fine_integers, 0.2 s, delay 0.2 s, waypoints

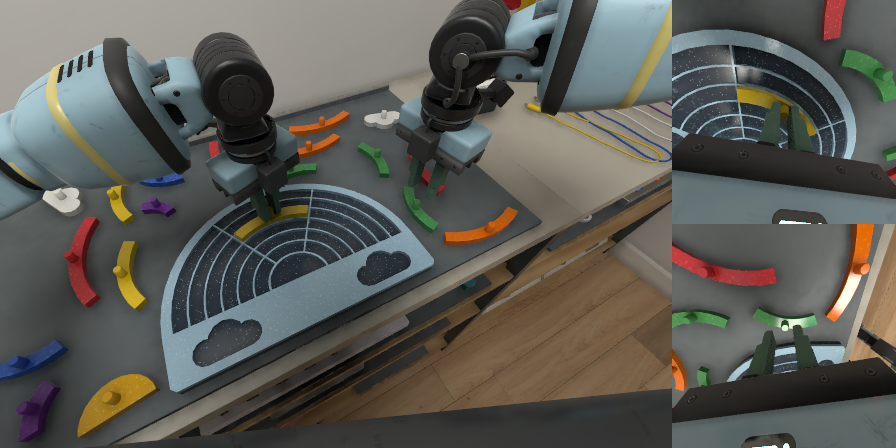R 526 -173 74, 1 0 -100, -82 -57 -1, 24. L 516 72 50, 0 0 -100, 67 -74 0, 11. Base. Head -5 53. Camera 196 -6 420, 60 -5 -79, -9 -100 0
52619,-17282,7383,-27813,14484,-86,2434,51551,7218,5021,29252,11338,3,1103,0,0,0,-855,9186

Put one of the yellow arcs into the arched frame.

52605,-17280,7429,-27813,14484,-87,2434,51550,7219,4721,29243,11328,20,2403,-22,-4,1,-850,9185
